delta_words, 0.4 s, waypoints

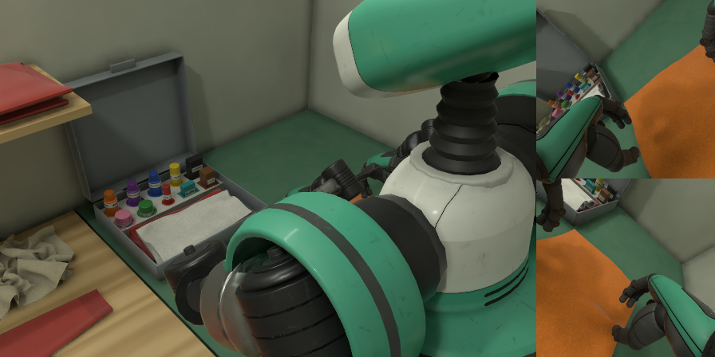R 253 737 1004, 0 100 1, -69 0 72, 38, tips 15 20 124, 24 73 125, 6 73 125, -10 40 66, -21 39 60. L 84 734 885, -2 100 3, 56 3 -83, 38, tips 15 -20 124, 24 -73 125, 6 -74 126, -10 -40 66, -21 -39 59. Base. Camera 789, 0 56 83, 100 0 0

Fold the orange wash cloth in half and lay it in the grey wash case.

R right 10 down 10 away 8 tipaway 0 open 1t500500500i500500500m500501500r500500500l500500500 L right 17 down 21 away 1 tipaway 0 open 1t500500500i500500500m500500500r500500499l500500500 B500500500
